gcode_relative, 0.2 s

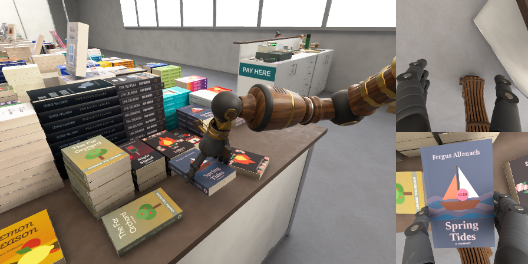R 465 -479 100, 21 -18 -96, -71 -70 -3, 118, tips 0 -72 146, 23 63 147, 0 63 147, -23 64 146. L 699 236 131, 0 0 -100, 0 -100 0, 126, tips 0 76 145, 23 -74 147, 0 -74 147, -23 -74 147. Camera 463 63 510, 4 -89 -46, -100 -4 -1

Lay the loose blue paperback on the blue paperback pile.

T1 G91 G1 X7.4 Y-17.6 Z42.7 A0.0 B0.0 C0.0 S102.7
